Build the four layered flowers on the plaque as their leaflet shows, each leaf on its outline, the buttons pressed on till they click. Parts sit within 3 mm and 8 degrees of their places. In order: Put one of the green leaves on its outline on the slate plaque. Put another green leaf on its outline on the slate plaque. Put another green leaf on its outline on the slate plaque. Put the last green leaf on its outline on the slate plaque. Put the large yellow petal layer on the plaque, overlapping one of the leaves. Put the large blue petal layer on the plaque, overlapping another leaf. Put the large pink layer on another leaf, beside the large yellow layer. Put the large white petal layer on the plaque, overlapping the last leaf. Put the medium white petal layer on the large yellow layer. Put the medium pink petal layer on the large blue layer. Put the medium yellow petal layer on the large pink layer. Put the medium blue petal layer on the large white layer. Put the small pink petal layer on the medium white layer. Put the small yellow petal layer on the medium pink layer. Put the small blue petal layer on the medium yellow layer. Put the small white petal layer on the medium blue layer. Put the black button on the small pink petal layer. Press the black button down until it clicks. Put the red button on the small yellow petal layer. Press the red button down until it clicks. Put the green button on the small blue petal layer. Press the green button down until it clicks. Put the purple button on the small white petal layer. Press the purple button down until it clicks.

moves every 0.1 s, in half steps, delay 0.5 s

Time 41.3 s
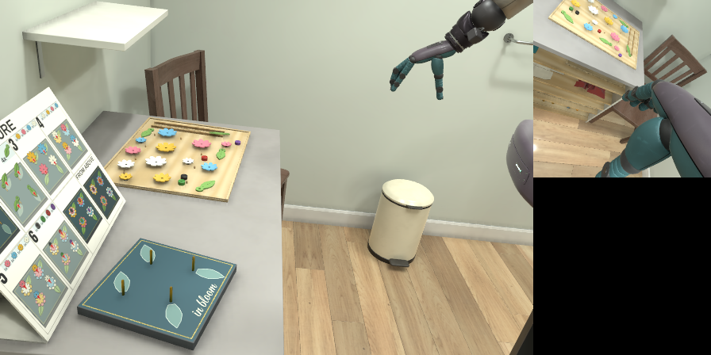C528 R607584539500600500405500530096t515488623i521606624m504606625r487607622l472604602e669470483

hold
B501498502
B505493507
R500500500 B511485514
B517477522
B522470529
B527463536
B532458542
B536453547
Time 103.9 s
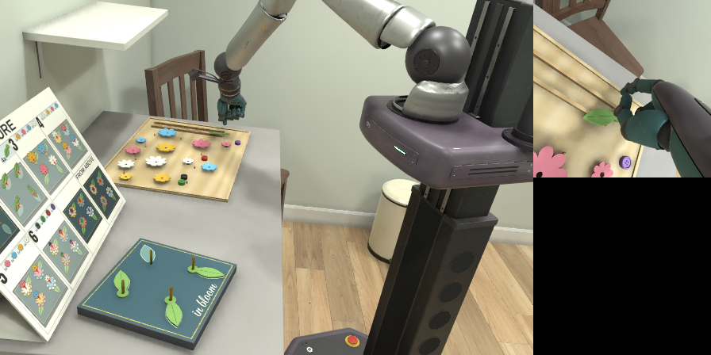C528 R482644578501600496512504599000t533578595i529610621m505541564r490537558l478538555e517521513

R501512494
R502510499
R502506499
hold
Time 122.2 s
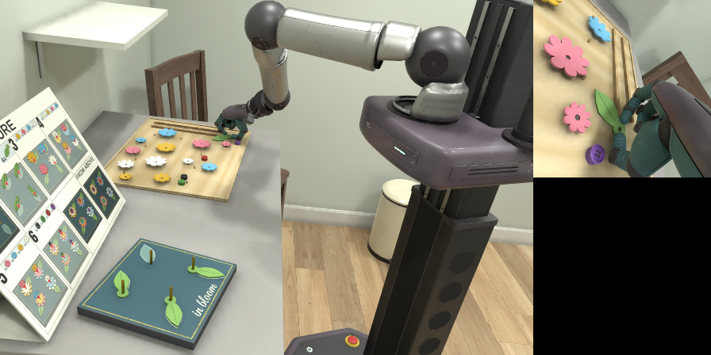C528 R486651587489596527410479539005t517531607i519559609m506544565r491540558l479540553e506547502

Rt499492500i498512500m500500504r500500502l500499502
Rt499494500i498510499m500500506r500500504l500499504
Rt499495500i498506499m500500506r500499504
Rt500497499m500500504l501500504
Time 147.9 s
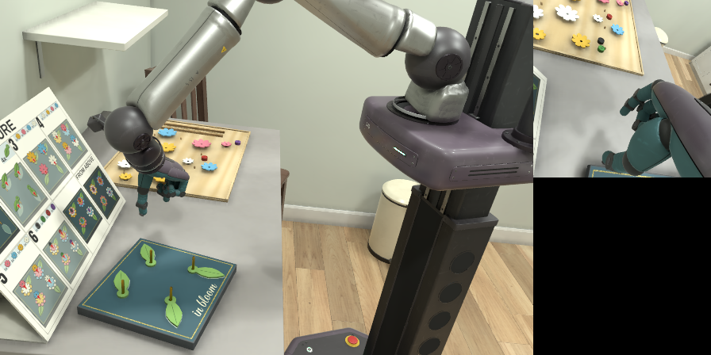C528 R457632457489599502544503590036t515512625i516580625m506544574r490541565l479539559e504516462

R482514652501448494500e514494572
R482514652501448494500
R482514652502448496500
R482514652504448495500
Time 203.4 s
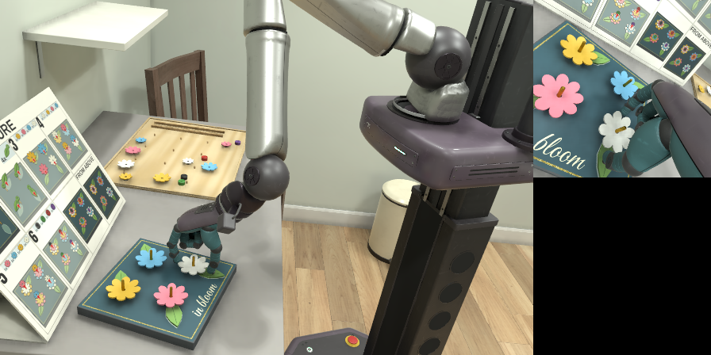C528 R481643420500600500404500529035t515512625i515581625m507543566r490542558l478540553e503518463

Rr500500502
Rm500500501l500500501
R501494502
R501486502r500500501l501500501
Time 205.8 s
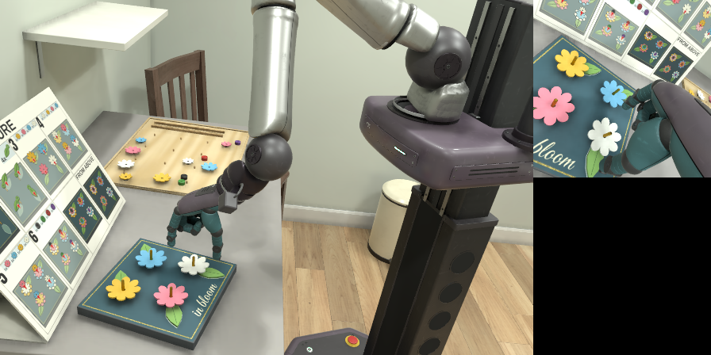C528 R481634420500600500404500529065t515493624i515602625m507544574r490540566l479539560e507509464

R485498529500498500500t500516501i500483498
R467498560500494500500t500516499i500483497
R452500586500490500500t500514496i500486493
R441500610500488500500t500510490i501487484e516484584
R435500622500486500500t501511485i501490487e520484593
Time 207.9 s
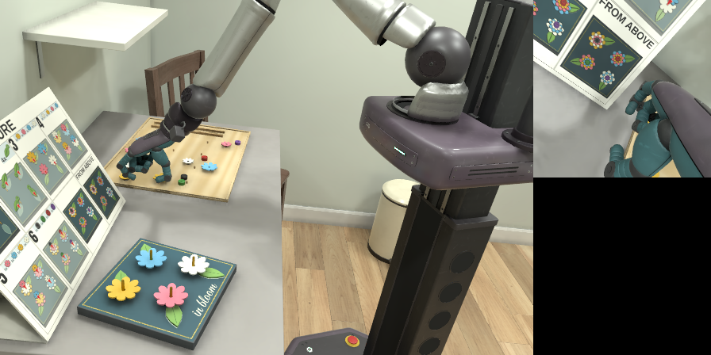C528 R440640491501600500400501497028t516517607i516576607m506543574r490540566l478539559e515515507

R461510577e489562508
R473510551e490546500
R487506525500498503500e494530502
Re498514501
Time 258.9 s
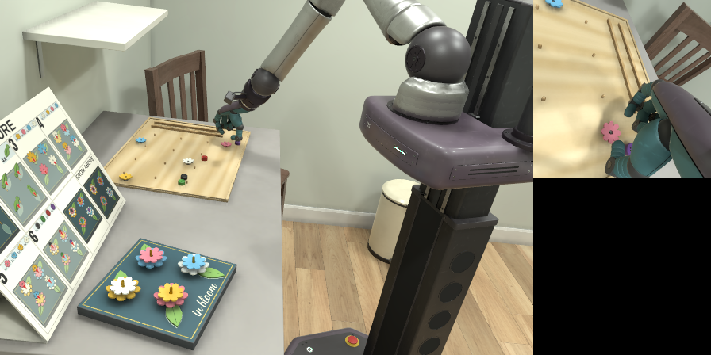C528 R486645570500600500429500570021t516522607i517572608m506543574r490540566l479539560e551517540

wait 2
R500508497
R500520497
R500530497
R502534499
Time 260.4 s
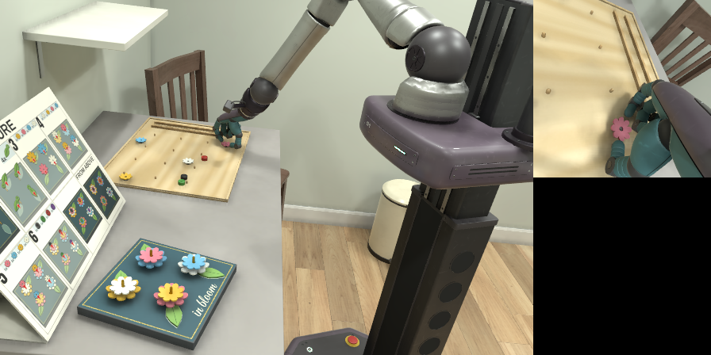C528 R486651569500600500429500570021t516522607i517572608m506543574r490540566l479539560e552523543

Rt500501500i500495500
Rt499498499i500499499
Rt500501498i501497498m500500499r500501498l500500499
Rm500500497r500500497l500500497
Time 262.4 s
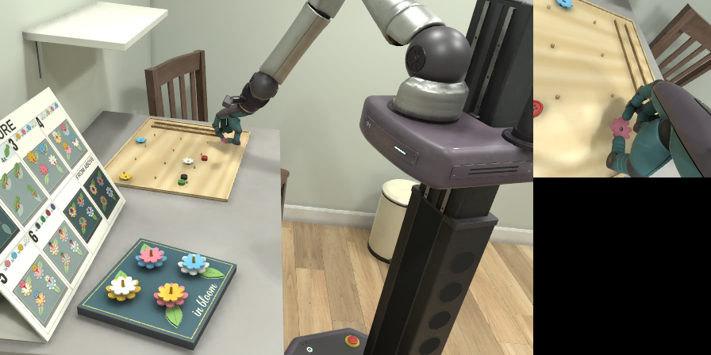C528 R485644562500600500427500569012t518527607i518566608m506544568r490541561l478540555e550516539

R472488348498488501500e443496461
R474488349498488501500e444496459
R474488349498486501500e442502456
R474488349499486498500e438504451
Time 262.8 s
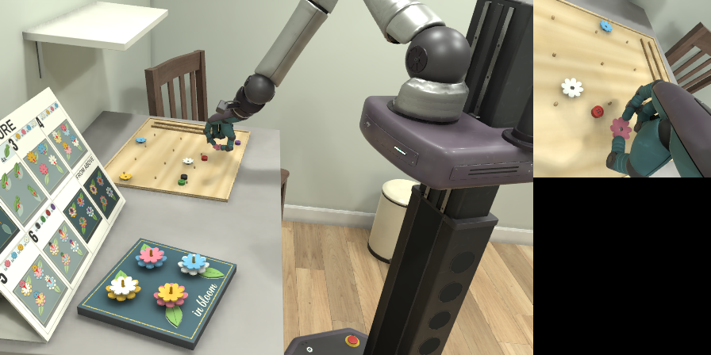C528 R480642540500600500423500564013t518527607i518565608m506544566r490541559l478540553e545514536

R474488349499486498500
R474488349499486498500
R474488349498486501500
R474488349498486501500e435510431
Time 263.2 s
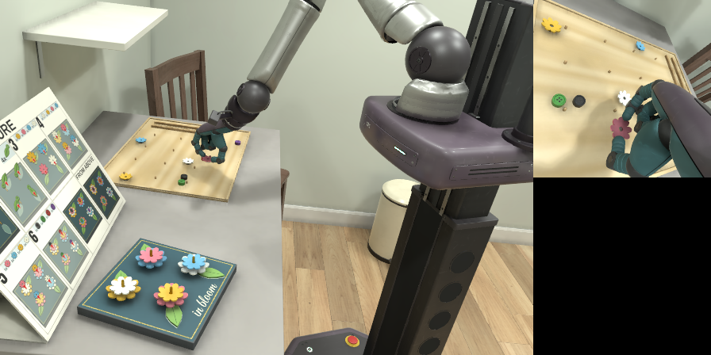C528 R476641517499600499420500559013t518527607i518565608m506544566r490542559l479541553e536513529

R474488349498486501500e438514431
R475486351500486500500e440510425
R473478352500486500500e445506421
R473474352500486500500e450504417
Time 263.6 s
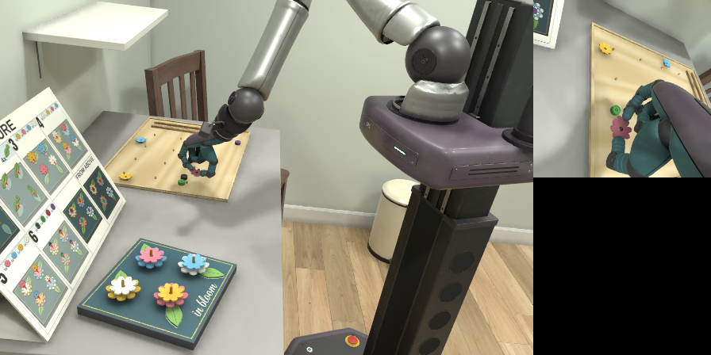C528 R471639493500600499415500553013t518527607i518565608m506544566r490542559l479541553e526513520

R473476352500486500500e452508416
R475482351498486501500e454514412
R474490349498486501500e454522409
R474496349497486500500e456528405
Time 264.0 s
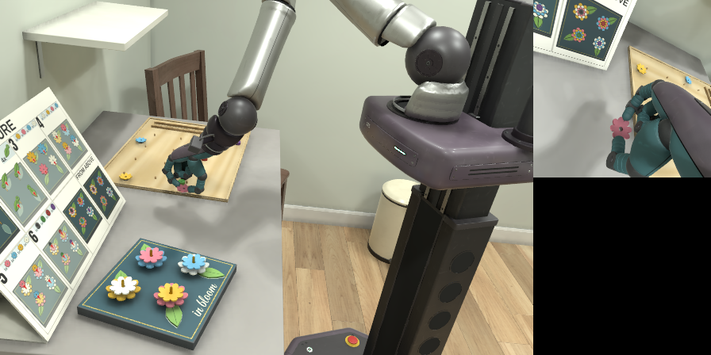C528 R466636467500600499411500546013t518527607i518565608m506544566r490542559l479541553e517515509

R472498351500488500500e459532403
R473498352500488500500e464534402
R475500351498488501500e468540401
R475502354498488501500
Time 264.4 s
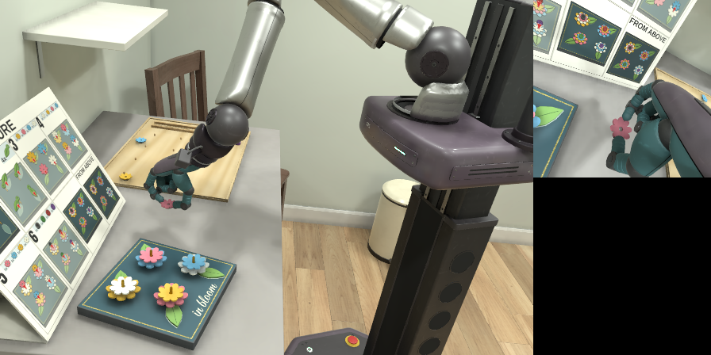C528 R462634444500600498408500539013t518527607i518565608m506544566r490542559l479541553e509517495

R476508365498490501500
R479512383498492501500
R486516415500494500500
R492516446
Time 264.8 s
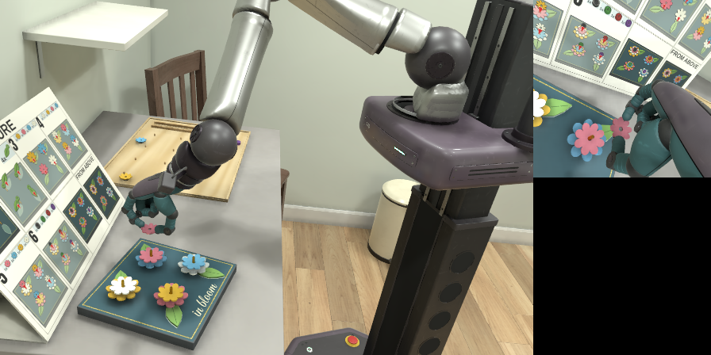C528 R457634421500600498406501533013t518527607i518565608m506544566r490542559l479541553e503522480

R497512472
R499508488
hold
hold
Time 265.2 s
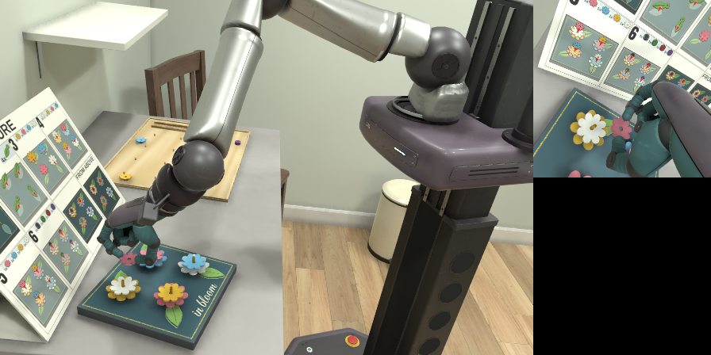C528 R454636404500600498404501529013t518527607i518565608m506544566r490542559l479541553e500528466

hold
hold
hold
R502498503
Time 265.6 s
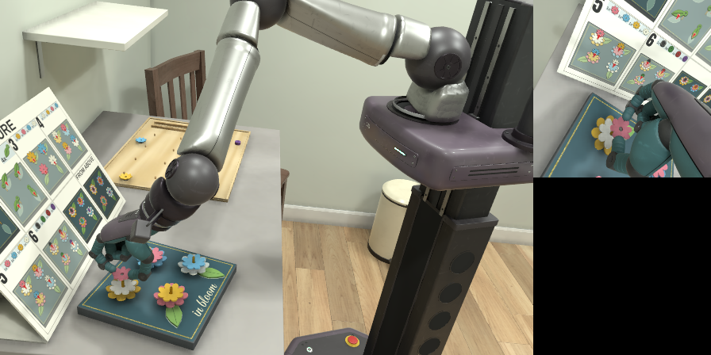C528 R454638400500600498404501528013t518527607i518565608m506544566r490542559l479541553e500530463

hold
R501498504
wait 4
R502502503497500500500
R502504503496500501500
R502508503
R502510503
R502512503
R501512502
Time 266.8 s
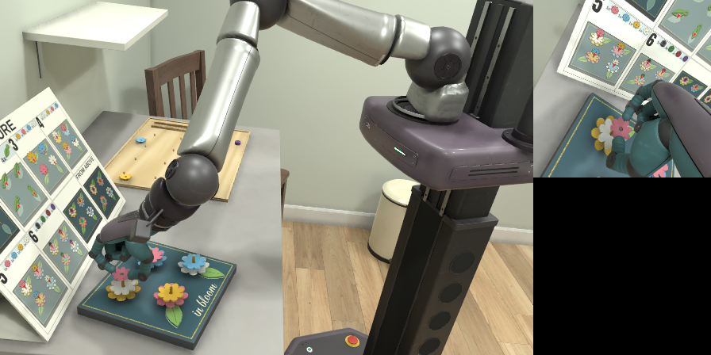C528 R454638401500600498404501528013t518527607i518565608m506544566r490542559l479541553e500530463

R501512502
R501512502
R501512502
R501510502t500501499i500497498
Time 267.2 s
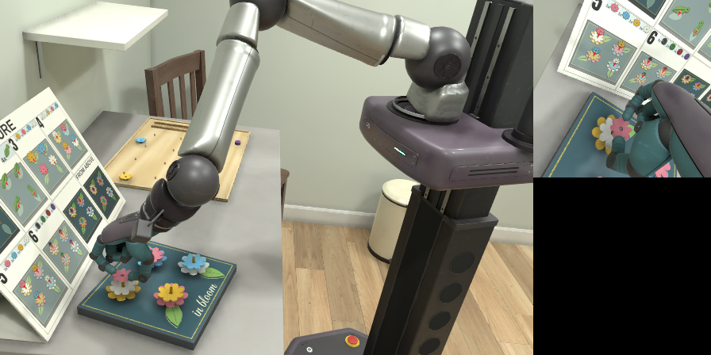C528 R454639401500600496404501528013t518527607i518565608m506544566r490542559l479541553e500531464

R501506502i500499500
Rt500499500i500501500
Rt500496501i500503500
Rt499494501i499505500
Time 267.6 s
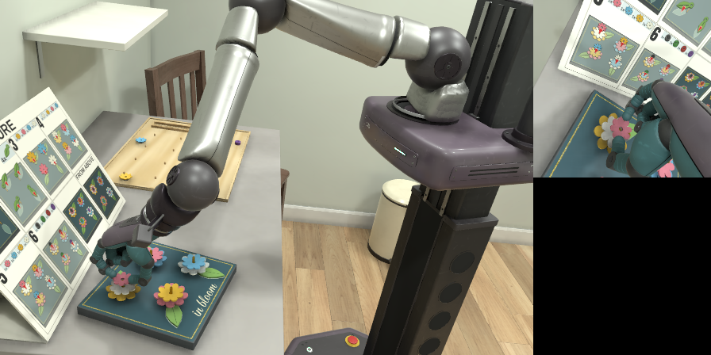C528 R454641401500600496404501528013t518527607i518565608m506544566r490542559l479541553e499532463

Rt499495500i499506500m500499504r500499503l500499502
Rt499498499m500500505r500498503l500499504
Rm500500506r500498504
Rm500500504r500499503l500500503
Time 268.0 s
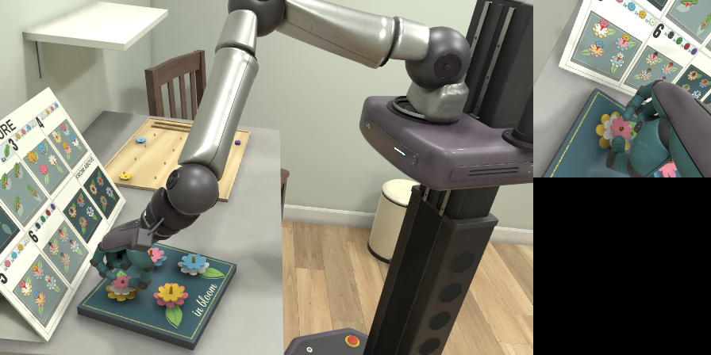C528 R454642401500600496404501528014t518527607i518566608m506544566r490542559l479541553e499533463

Rm500500503
Rr500500502
Rm500500501l500500501
Rr500500502
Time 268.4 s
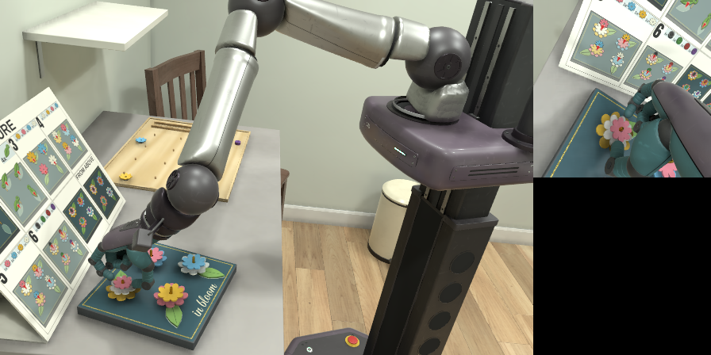C528 R454642401500600496404501528022t517521607i517572608m506544570r490540561l478540556e499533463

Rr500501501
Rr500501501l501499501
R501496502
R501484502
R502470506e502486516
R497458530
R493454560
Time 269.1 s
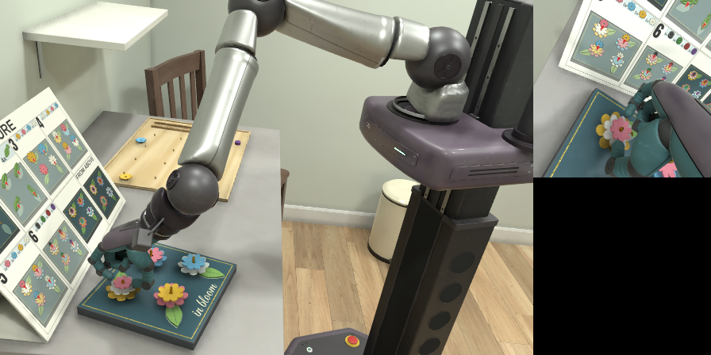C528 R454642401500600496404501528022t517522606i517572608m506544574r490540566l478540559e499533463

R489458598
R488468627500502500500
R490478646e524460602
R490484653502502499500e530464605
R492486654e536466603
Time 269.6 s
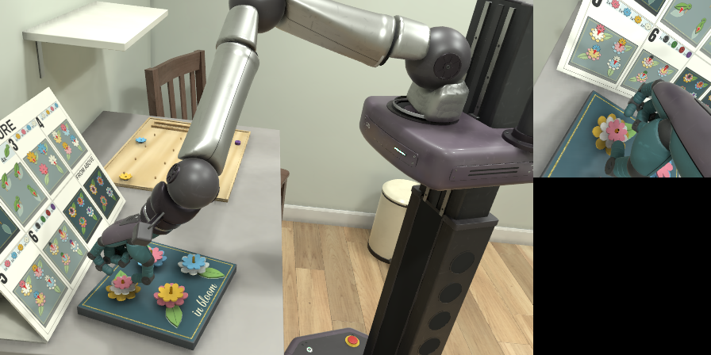C528 R453638403500600496404501528022t517522606i517572608m506544574r490540566l479539559e500529467

R493488656503502500500e539466598
R494490655e543470593
R493492653e546474591
R492502652502502499500e546482583
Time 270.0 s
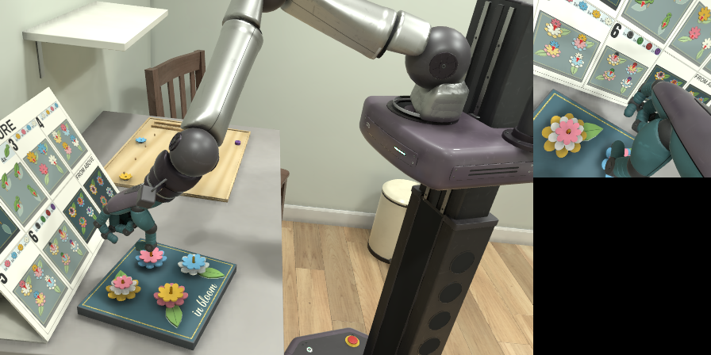C528 R451633424500600496404501529022t517522606i517572608m506544574r490540566l479539559e503522482

R488508652e542490576
R483520650e538502569
R481528650503500500500e534512565
R473534646503498500500e528522557
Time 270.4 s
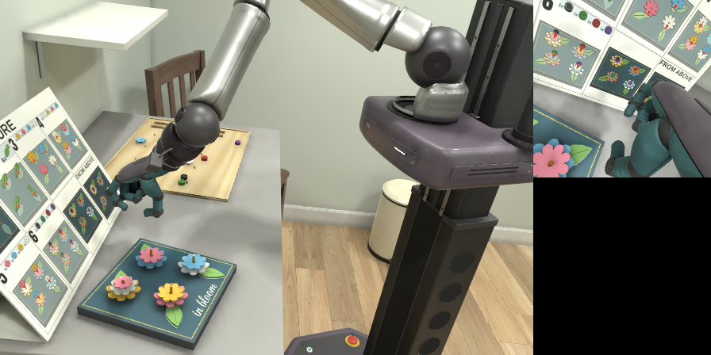C528 R450632445499600497404500530022t517522606i517572608m506544574r490540566l479539559e510517497

R465534642503496500500e521526547
R449530639501494502500
R435528630501492502500
R426528611501492502500e479530486
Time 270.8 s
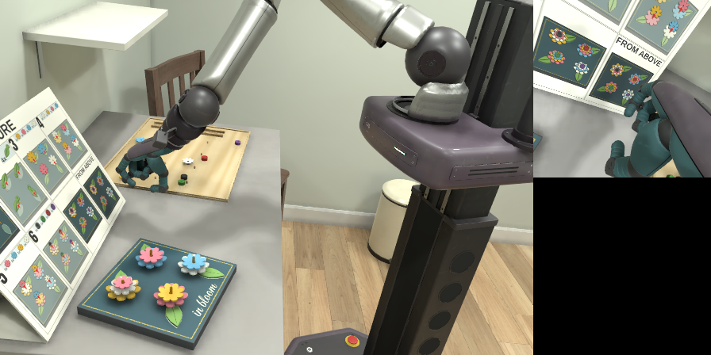C528 R447634472500600498405501530022t517522606i517572608m506544574r490540566l479539559e516516509

R424524585503490500500e467530467
R437522555
R453516533501494502500
R472510516501496502500
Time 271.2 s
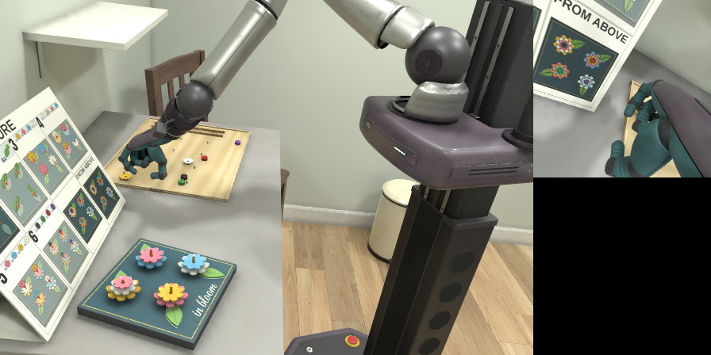C528 R441639491500600499404501528022t517522606i517572608m506544574r490540566l479539559e518520515

hold
hold
hold
hold
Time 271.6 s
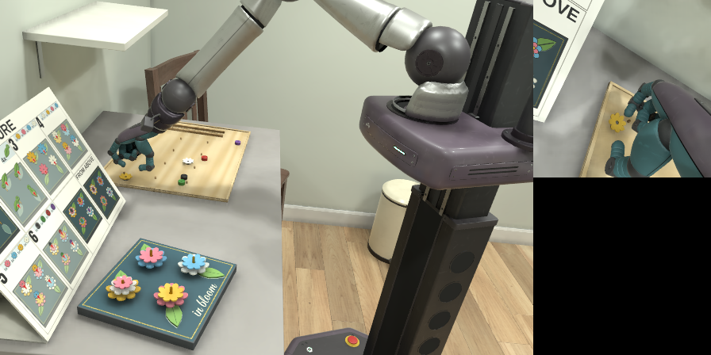C528 R430643505501600500403501524022t517522606i517572608m506544574r490540566l479539559e514525510

hold
hold
hold
R505498496
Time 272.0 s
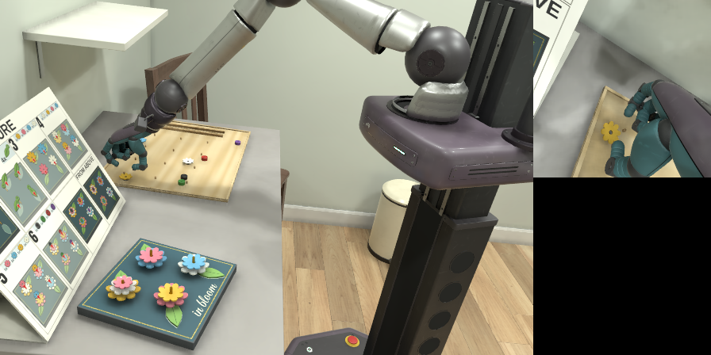C528 R427644506500600500403500522022t517522606i517572608m506544574r490540566l479539559e513526509

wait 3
R502498499
hold
hold
R502510499500502500500
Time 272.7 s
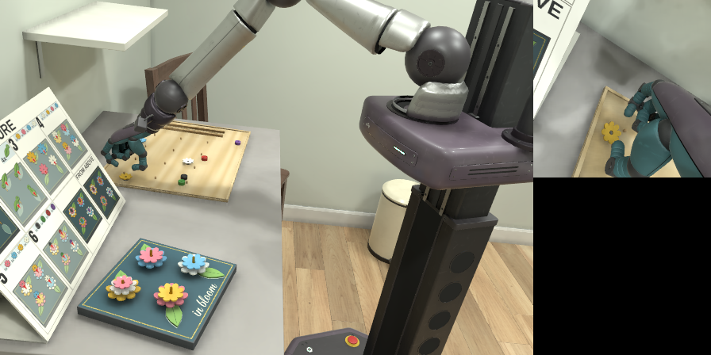C528 R427644506500600500403500522022t517522606i517572608m506544574r490540566l479539559e513526509

R502520499
R502532499498504501500
R502534499
R503528500
R503518500
hold
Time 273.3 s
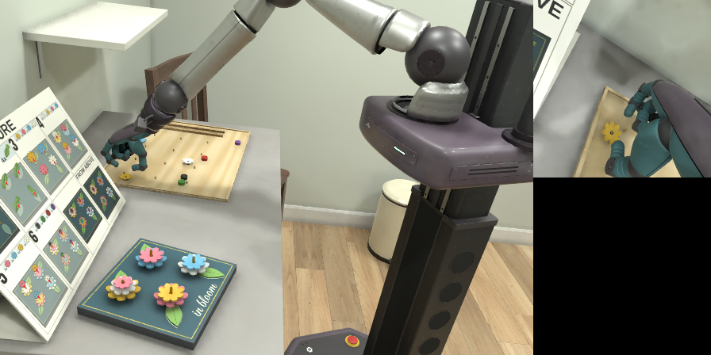C528 R427646506500600500403500523022t517522606i517572608m506544574r490540566l479539559e512527509

R502504499
hold
Rt501505500i501495500
hold
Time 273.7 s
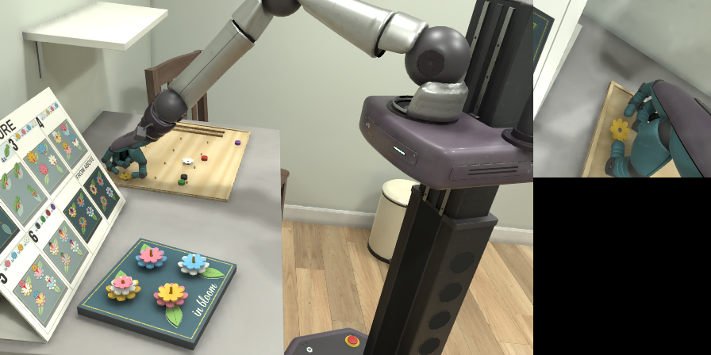C528 R427650506500600499403500524022t517522606i517572608m506544574r490540566l479539559e512531510

Ri500495500
Rt500502500i500495500
Ri501495500
Rt499497499i500499499
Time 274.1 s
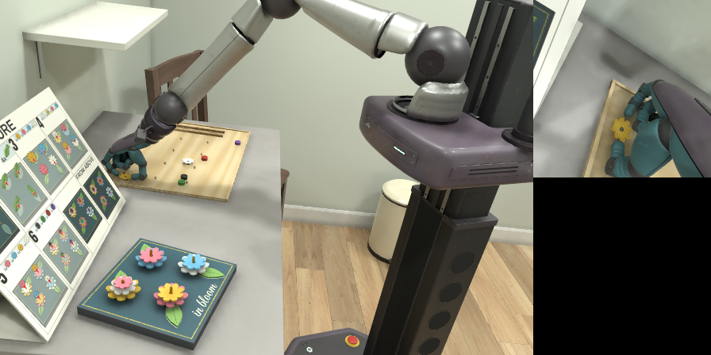C528 R427651506500600499403500524020t517522606i517571608m506544574r490540566l479539559e512532510

Rt500500499i501498498m500500499r500500499l500500499
Rt500504498i500496497m500500497r500500497l500500497
Rt501506499i501494498
Rt500503500i500497500m500500497r500500497
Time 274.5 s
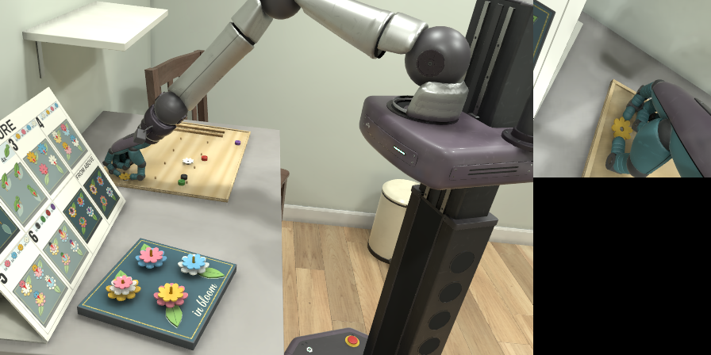C528 R427651506500600499403500524014t517526607i518565609m506544574r490540566l479539559e512532510

Rt500502499i501496499m500500497r500500497l501501498
Rm500500497l501501498
Rm500500497r500500497l500501498
Rm500500497r500501498l500500498
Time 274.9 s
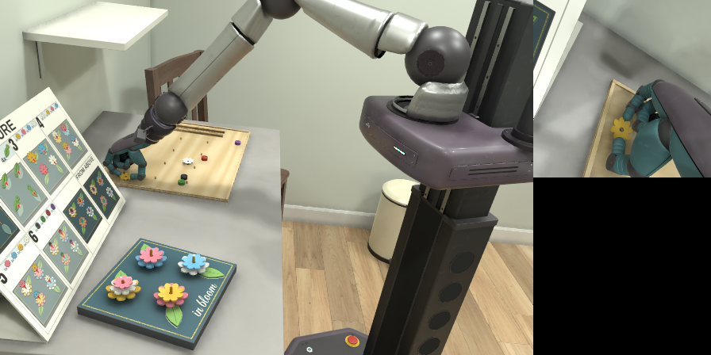C528 R427651506500600499403500524013t517526606i518564607m506544571r490540563l479539557e512532510

hold
Rm500500499r500502499
Rm500500501r500501500
R503498498l500500501
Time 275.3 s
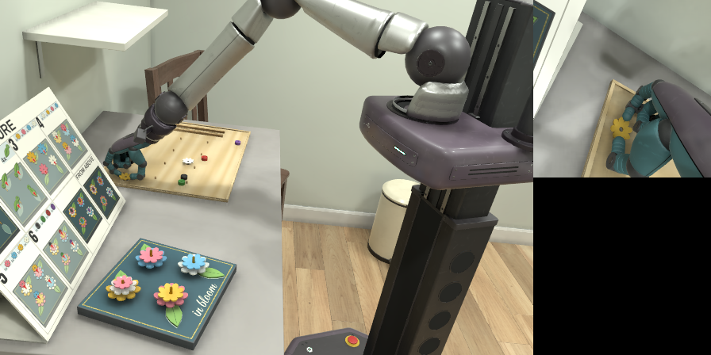C528 R427651506500600499403500524013t517526606i518565607m506544568r490540561l479540555e512532510

R503486498r500500501
R506472498m500500501
R524456492
R547448479m500500499r500500499
R571452451l500500499
R583458424e540460540
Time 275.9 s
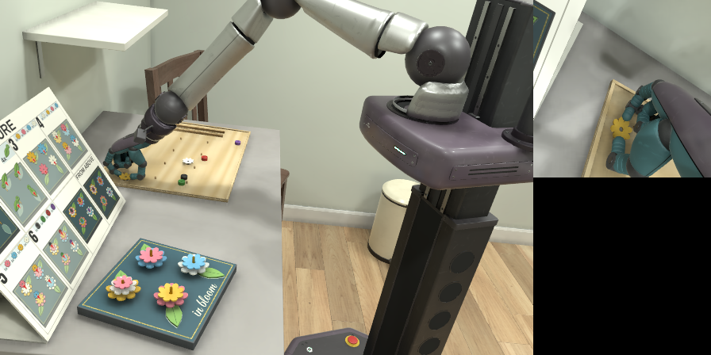C528 R427650506500600499403500524013t518526607i518565607m506544567r490542560l478540554e512532510

R582464396m500501499r499501499l500501499e529468525
R571462381i500496499e515468504
R559460373497500500500e501470484
R551458369m500500501r500500501e490468467
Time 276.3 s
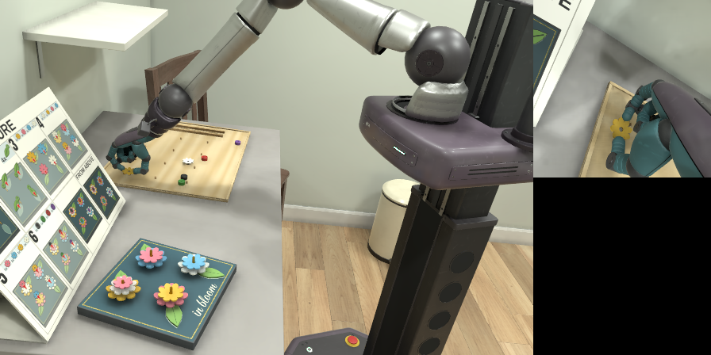C528 R432644503500600499403500524013t518526607i518565607m506544567r490542559l478540554e516525513

R546458365497502500500r500499501l501499501e482472456
R541462361m500499502e475476447
R538468361e469486439
R537478359499502498500m500499500e462496431
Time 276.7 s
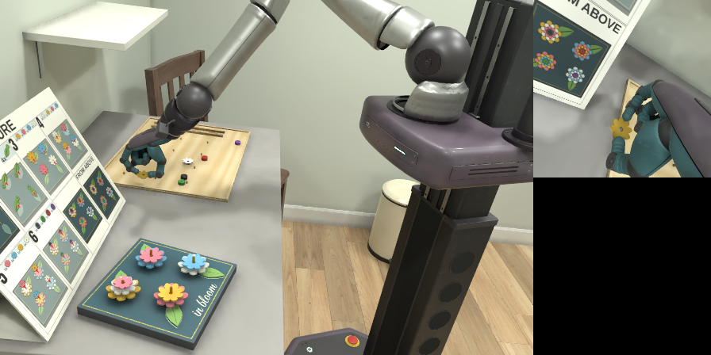C528 R445638484500600499403500524013t518527606i517565608m506545566r490542558l478541553e519520515

R535488358t499502499m500500499e460506430
R535498358499502498500r500501499l500501499e455518421
R535506358500502500500m500501499e453526415
R536514362500502500500e455534414
